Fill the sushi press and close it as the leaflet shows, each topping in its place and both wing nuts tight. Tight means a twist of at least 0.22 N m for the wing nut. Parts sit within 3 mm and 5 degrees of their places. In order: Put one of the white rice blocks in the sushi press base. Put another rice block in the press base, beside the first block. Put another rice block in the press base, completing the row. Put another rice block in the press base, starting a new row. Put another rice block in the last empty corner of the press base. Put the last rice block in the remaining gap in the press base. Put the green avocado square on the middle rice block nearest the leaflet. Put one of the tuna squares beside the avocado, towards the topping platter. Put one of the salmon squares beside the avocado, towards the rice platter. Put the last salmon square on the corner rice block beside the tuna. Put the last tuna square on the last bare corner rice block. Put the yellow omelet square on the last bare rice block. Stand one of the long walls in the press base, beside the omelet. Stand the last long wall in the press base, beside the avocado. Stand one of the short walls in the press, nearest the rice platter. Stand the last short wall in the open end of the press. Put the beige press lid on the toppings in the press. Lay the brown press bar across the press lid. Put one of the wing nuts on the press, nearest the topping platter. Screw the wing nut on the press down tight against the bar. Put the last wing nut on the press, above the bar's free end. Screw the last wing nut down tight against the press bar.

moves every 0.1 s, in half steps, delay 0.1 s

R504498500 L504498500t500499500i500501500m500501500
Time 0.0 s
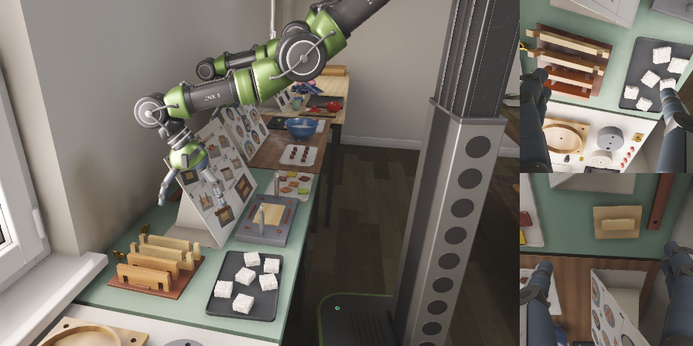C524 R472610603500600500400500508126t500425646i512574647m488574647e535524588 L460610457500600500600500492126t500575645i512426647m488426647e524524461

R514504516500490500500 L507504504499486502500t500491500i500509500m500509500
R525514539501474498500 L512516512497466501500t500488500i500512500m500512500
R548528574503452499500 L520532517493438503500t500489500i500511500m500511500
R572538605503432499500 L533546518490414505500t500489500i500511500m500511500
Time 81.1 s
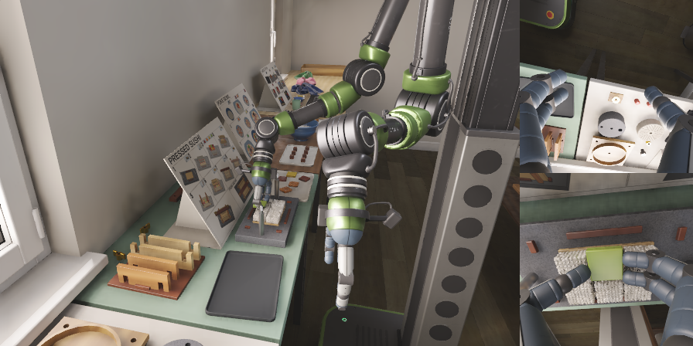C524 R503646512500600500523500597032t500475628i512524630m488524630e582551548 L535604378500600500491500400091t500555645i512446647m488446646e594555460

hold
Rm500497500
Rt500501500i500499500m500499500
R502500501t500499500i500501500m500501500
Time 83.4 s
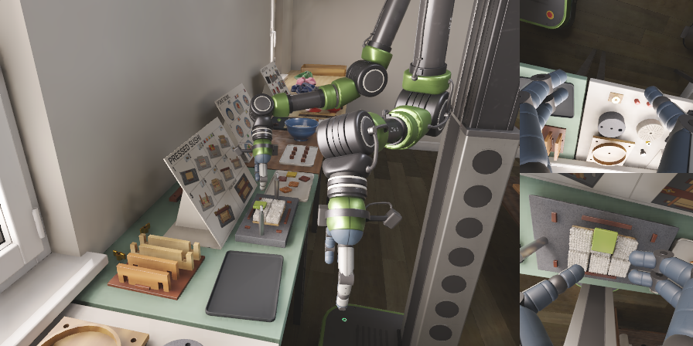C524 R504624515499600500481500598046t500468630i512531630m488531631e584552549 L535604378500600500491500400091t500555645i512446647m488446646e594555460

R527482587502388504500
R530506596506388513500
R535522601510390522500
R537532605511390528500
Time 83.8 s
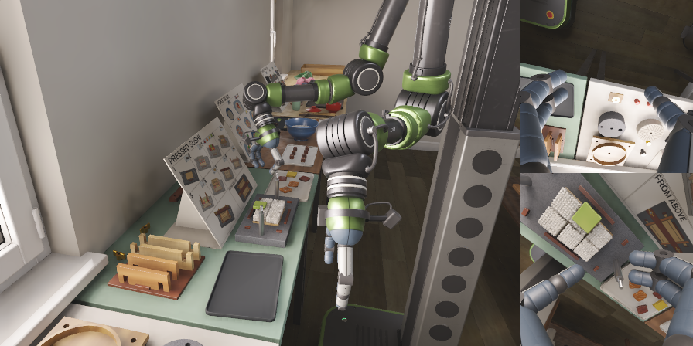C524 R507621529493600500429495570046t500468630i512531630m488531631e584552551 L535604378500600500491500400091t500555645i512446647m488446646e594555460

R539536606514390527500
R538538607516390519500
R537540609519388507500
R534540610520388494500
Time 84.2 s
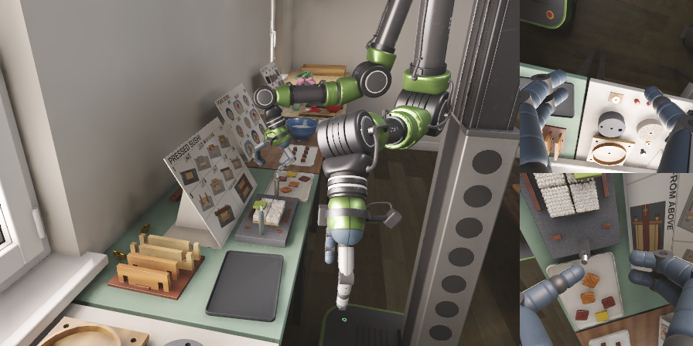C524 R512627545479598499404479517046t500468630i512531630m488531631e592554554 L535604378500600500491500400091t500555645i512446647m488446646e594555460

R532540609519388481500
R530540608517390468500
R531540606515390464500
R531538606515390472500
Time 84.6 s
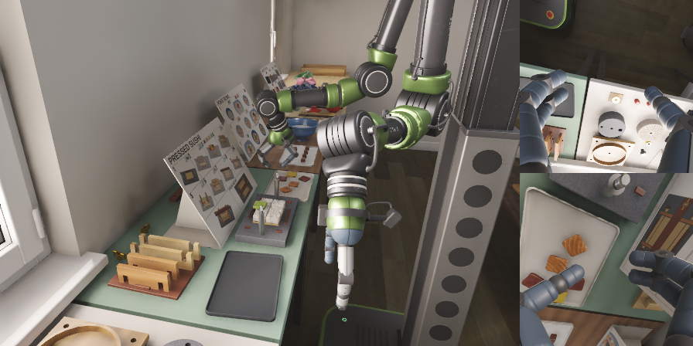C524 R517633562489599497410489458046t500468630i512531630m488531631e589553555 L535604378500600500491500400091t500555645i512446647m488446646e594555459

R535540608510388483500
R534544605507390493500
R532548597504394498500
R526550577503410499500
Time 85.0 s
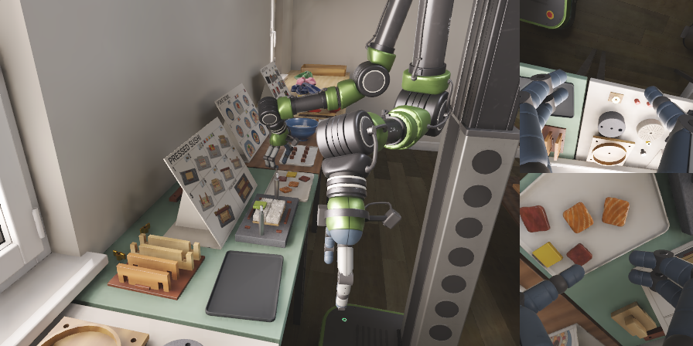C524 R521640579500600498449498414046t500468630i512531630m488531631e594554556 L535604378500600500491500400091t500555645i512446647m488446646e594555460

R520548555504428500500
R512538533504454500500
R507526516
R503514507502488501500
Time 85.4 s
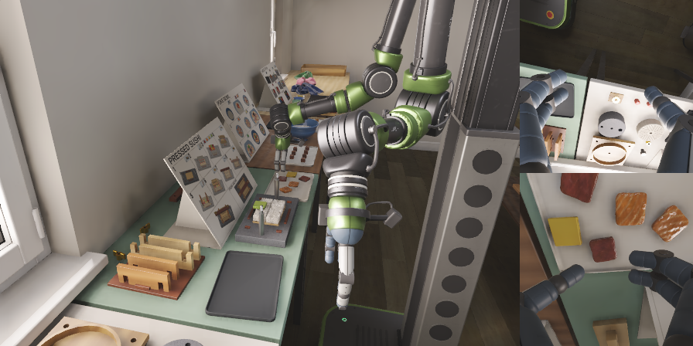C524 R524647587500600500484500401046t500468630i512531630m488531631e598555557 L535604378500600500491500400091t500555645i512446647m488446646e594555460

hold
hold
hold
hold
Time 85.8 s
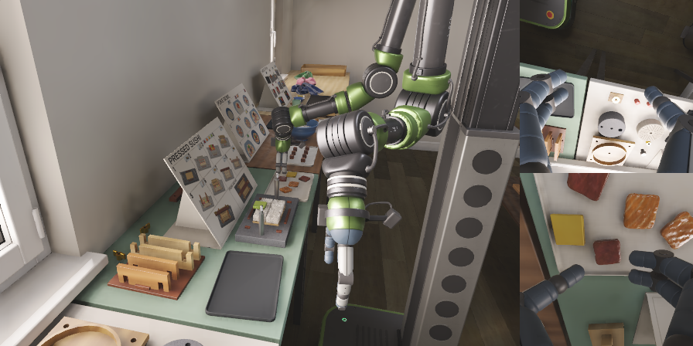C524 R524648588500600500487500401046t500468630i512531630m488531631e598555557 L535604378500600500491500400091t500555645i512446647m488446646e594555460

R501512498
R501526498
R501538498500498500500
R501544498
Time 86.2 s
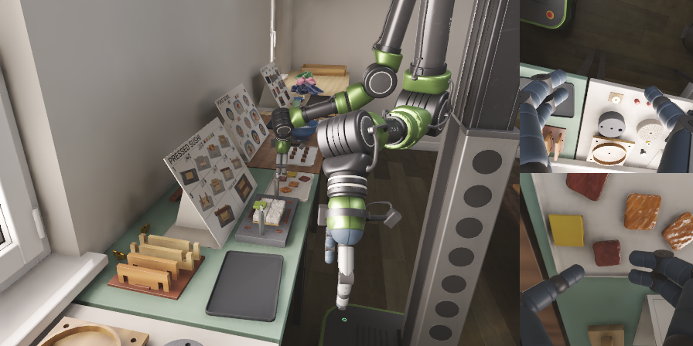C524 R524651588500600500487500401046t500468630i512531630m488531631e596555557 L535604378500600500491500400091t500555645i512446647m488446646e594555460

R503542499
R503536499
R503522499
hold
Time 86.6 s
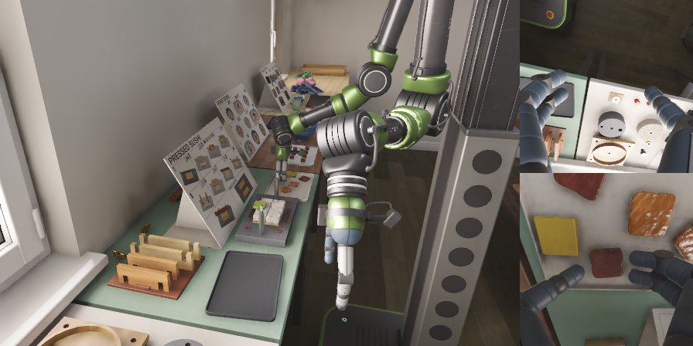C524 R524657588500600500488500401046t500468630i512531630m488531631e593554558 L535604378500600500491500400091t500555645i512446647m488446646e594555460

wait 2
Rt500499500
hold
Rt500504500i500496500m500496500
Rt500505500i500495500m500495500
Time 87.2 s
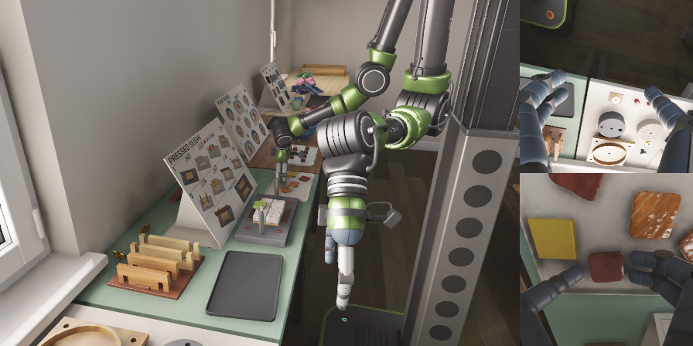C524 R524658588500600500488500401046t500468629i512531630m488531631e592554558 L535604378500600500491500400091t500555645i512446647m488446646e594555460

Rm500495500
Rt500505500i500495500m500495500
Rt500505500i500495500m500495500
Rt500500501i500495500m500499500
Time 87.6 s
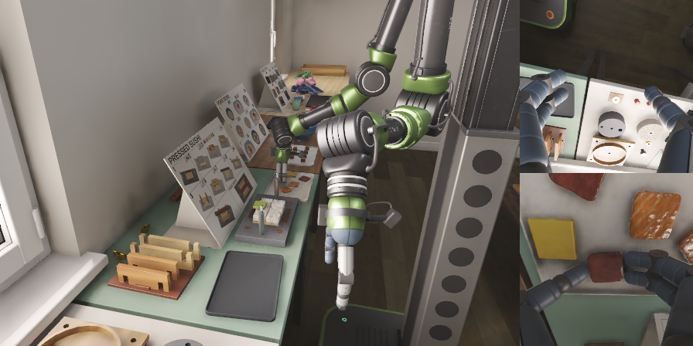C524 R524658588500600500488500401036t500473629i512526630m488526631e592554558 L535604378500600500491500400091t500555645i512446647m488446646e594555460

Rt500501500i500499500
Rt500503498i500499499m500498499
Rt500506497i500498498m500496498
Ri500497498m500495498
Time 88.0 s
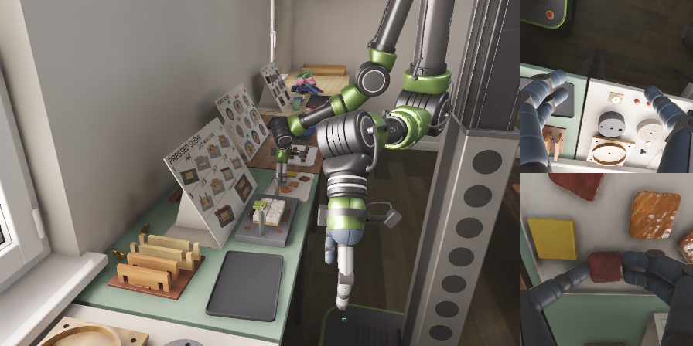C524 R524658588500600500488500401034t500474629i512525630m488525631e592554558 L535604378500600500491500400091t500555645i512446647m488446646e594555460

R502498501t500506498i500496499
R502488501
R501474498500498500500
R500448493500490500500
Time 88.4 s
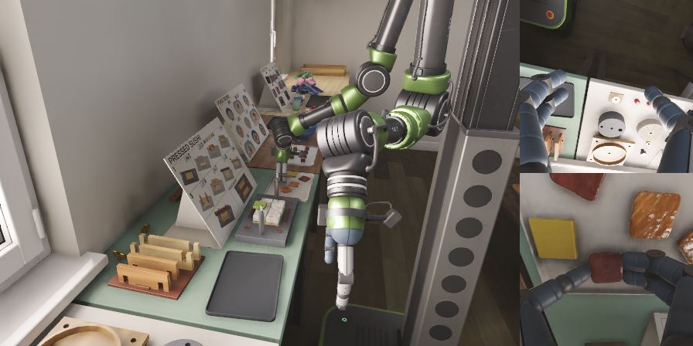C524 R524657588500600500488500401032t500475629i512524630m488525630e593554558 L535604378500600500491500400091t500555645i512446647m488446646e594555460

R497426482500480500500
R489404449499460502500
R479394412499442502500
R470398376500428500500
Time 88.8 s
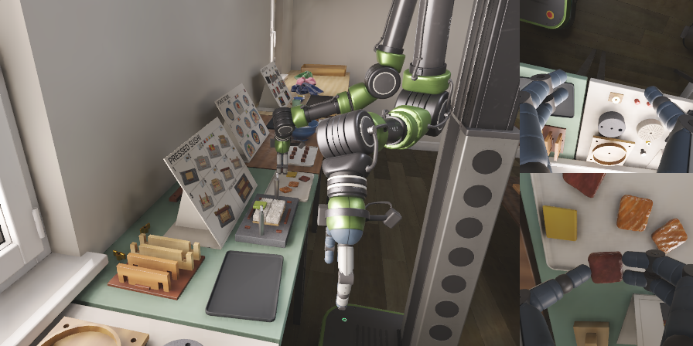C524 R522644581500600500506500400032t500475629i512524630m488525630e603556555 L535604378500600500491500400091t500555645i512446647m488446646e594555460

R463408353500420500500
R461420338500416500500
R459424332500416500500
R461426331498414499500
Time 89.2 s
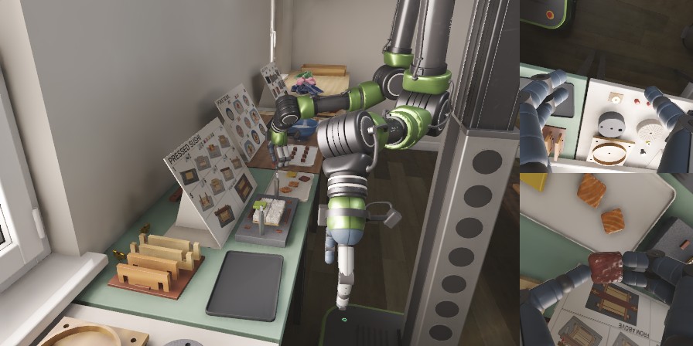C524 R516630557500600501548501412032t500475629i512524630m488525630e608556554 L535604378500600500491500400091t500555645i512446647m488446646e594555459

R459430332498414499500
R458456334497410501500
R460494342497408501500
R471554382497418501500
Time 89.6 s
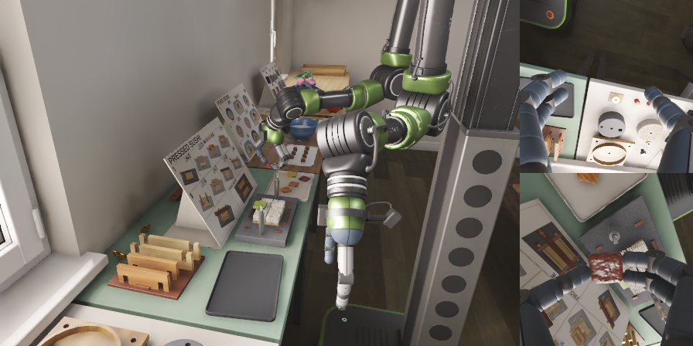C524 R509622531500600501583501445032t500475629i512524630m488525630e604556552 L535604378500600500491500400091t500555645i512446647m488446646e594555460

R484600427497434501500
R493614465497454501500
R499598486497468501500
R502568497
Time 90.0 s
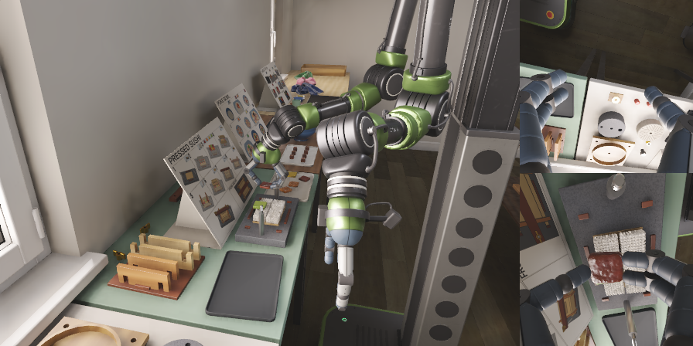C524 R507638522500600501596500472032t500475629i512524630m488525630e599555549 L535604377500600500491500400091t500555645i512446647m488446646e594555460

R503540499
hold
hold
hold
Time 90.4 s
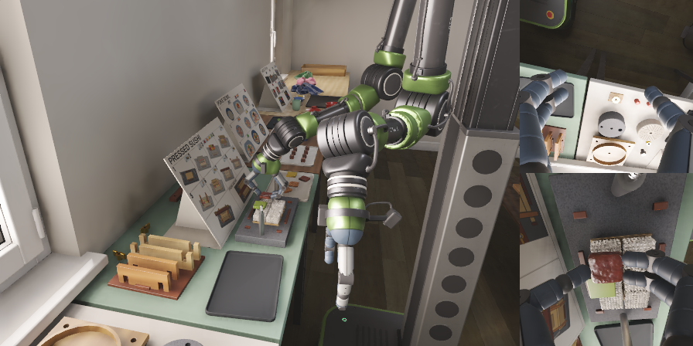C524 R507643522500600500597500476032t500475629i512524630m488525630e598555549 L535604378500600500491500400091t500555645i512446647m488446646e594555460

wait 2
R504500500500498500500
R504502500
R504508500
R504512500
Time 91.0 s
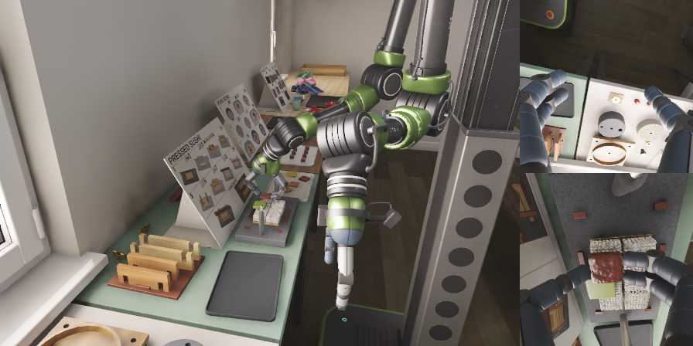C524 R507643522500600500597500477032t500475629i512524630m488525630e598555549 L535604378500600500491500400091t500555645i512446647m488446646e594555460

R502516501
R502516501
hold
R503506502
